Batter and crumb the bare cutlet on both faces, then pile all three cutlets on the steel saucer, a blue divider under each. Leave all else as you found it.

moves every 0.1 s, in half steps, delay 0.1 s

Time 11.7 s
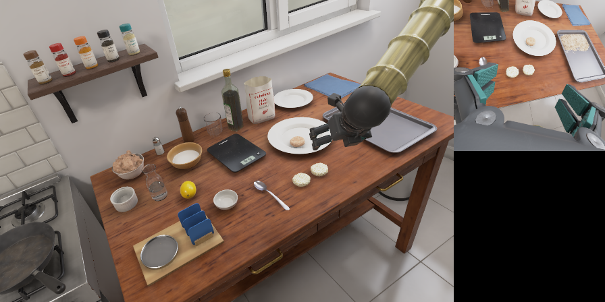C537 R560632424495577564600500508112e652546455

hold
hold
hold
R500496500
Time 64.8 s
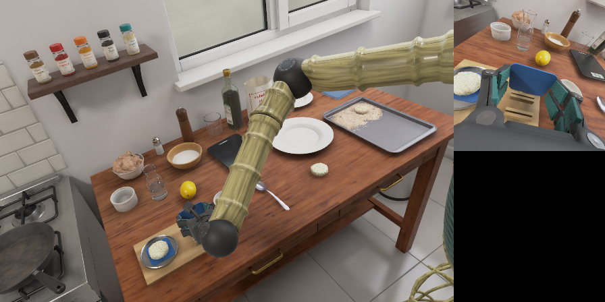C537 R452671401457550575587500549075e536595449

hold
hold
R494500497494500497500
R485500492485500492500
R474500487472500483500
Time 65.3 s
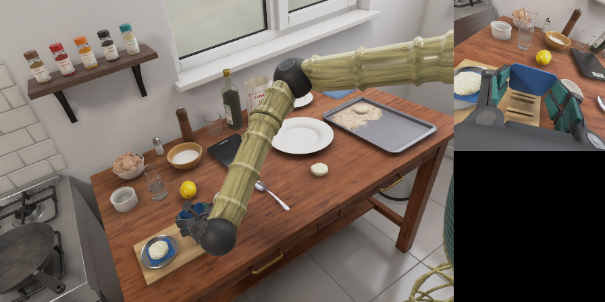C537 R451671400458553574587500549075e536595450

R465500482459500477500
R459498477452500474500e511512511
R455498476450498474500e509514507
R455498477450498474500e504516499
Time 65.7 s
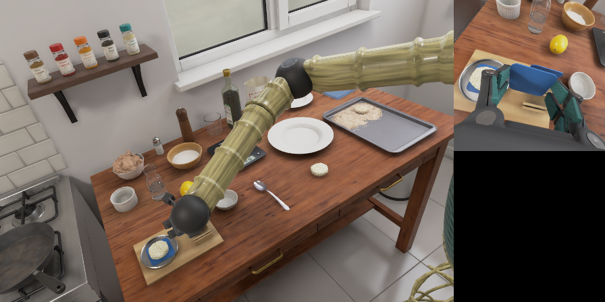C537 R443671396471579554587499549075e537596451

R457498477450498472500e501520492
R459502479450500472500e498526484
R461508481450500474500
R464512486450500474500
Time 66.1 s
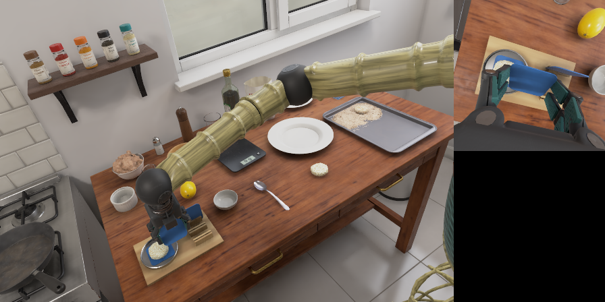C537 R434672392490597521587499549075e537600449

R465514490450500474500
R466518490450500474500
R466516490450500474500
R471516492457500475500
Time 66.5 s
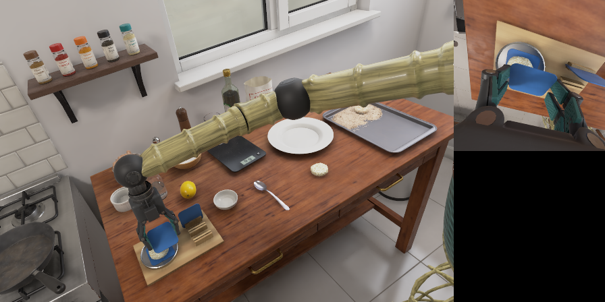C537 R426675389510598483587499549075e534606440

R473518493463500478500
R481522494474500485500
R491524495485500492500
R498520496494500497500
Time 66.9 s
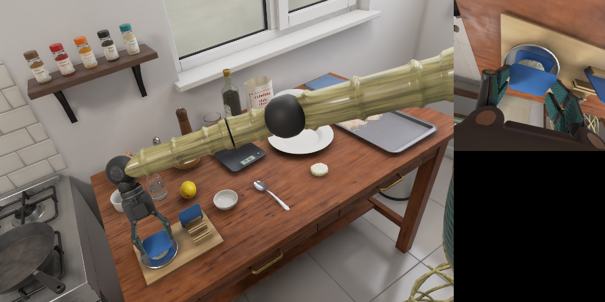C537 R421679388524588459587500550075e526608422

R500514500498500500513
hold
hold
hold
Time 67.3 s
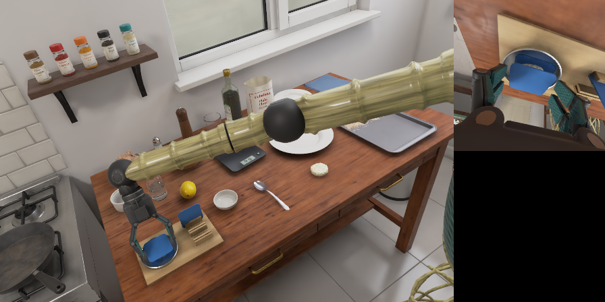C537 R421682388524587457587500550088e525609418

R500500500
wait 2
R500486500
R502470500500500500503
R509450505502500500500
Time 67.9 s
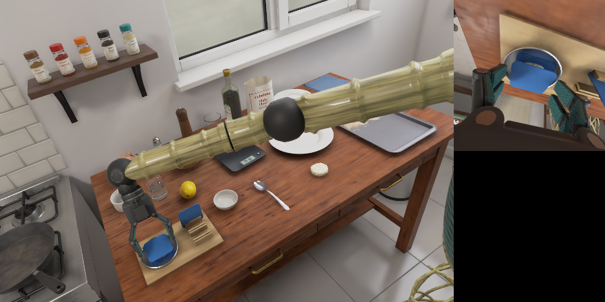C537 R420680388524587457587500550088e525608419

R521438509
R547444524504500501500e546508595
R573460539506500503500
R591474549507500505500
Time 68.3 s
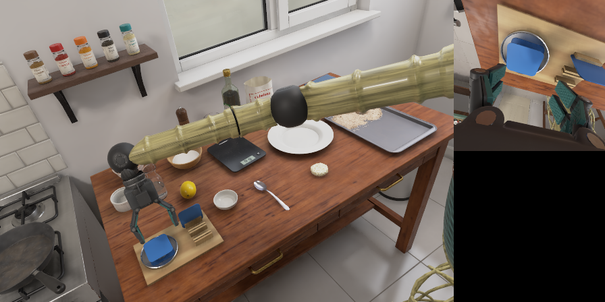C537 R428668391523589461587500550091e530607433

R599480552506500503500
R606482553506500503500
R606482553506500503500e593508599
R606488555508500503500e594508587
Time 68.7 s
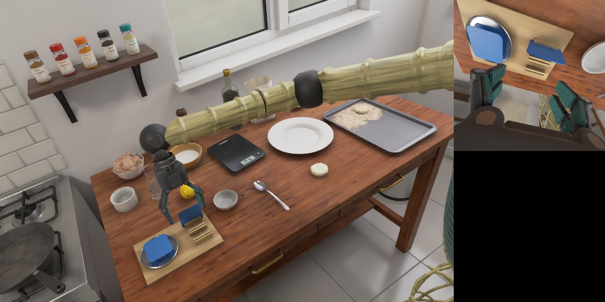C537 R450664403518592466587501549091e549610459

R604496553508500503500e593504579
R604502553508500503500e594502573
R606510553508500503500e597504566
R606512553508500503500e601500562
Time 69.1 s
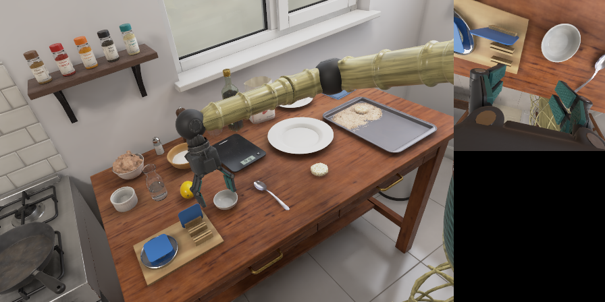C537 R472663414514595473587501549091e571611477

R606514555508500503500e602496558
R606514555508500503500e604492553
R606516553508500503500e605490547
R606516553508500503500e608488543
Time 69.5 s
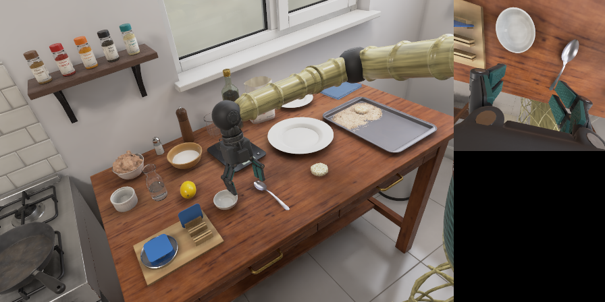C537 R495666426510597480587501549091e593610490

R604514553510498503500e610484539
R606514553510498503500e611482532
R604514553508500503500e614478528
R604516553509502505500e616472524
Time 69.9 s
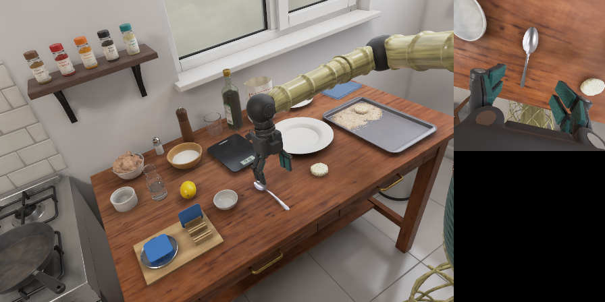C537 R518669438507599487587500549091e618607499

R603520551511500505494e615472518
R601522552510500503500e617470513
R599526550508500503491e614470506
R597526550508500503500
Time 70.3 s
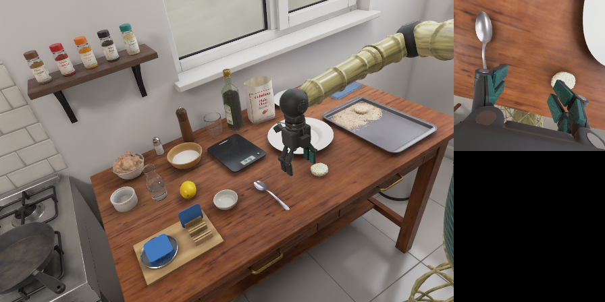C537 R541674449503600494587500549082e644601503

R593524547508500503500
R569518534506500503500
R543512521504500501500
R517506508
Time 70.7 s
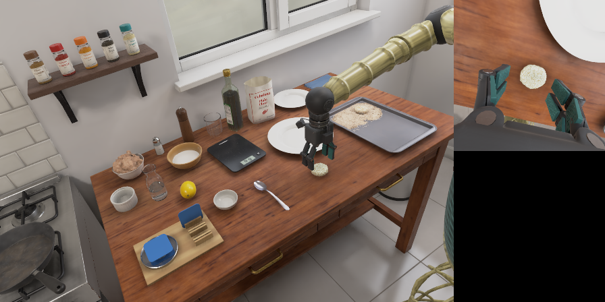C537 R558679458500600499587500549080e665593503

hold
R500500500
hold
R500500500500500500496
